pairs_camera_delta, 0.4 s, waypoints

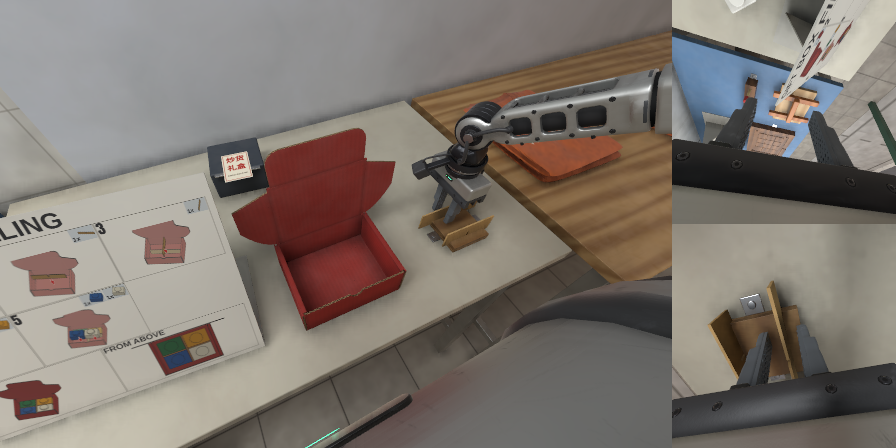R 232 -28 644, 0 62 79, -42 -71 56, 30. L -490 -37 246, -30 71 64, 47 69 -54, 60. Base. Head -26 52. Camera 528, 0 -62 -79

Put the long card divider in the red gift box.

R: position x=+0 y=+0 z=+0 grip=-30 | L: position x=+0 y=+0 z=+0 | base forward=+0 left=+0 turn_left=+0.0
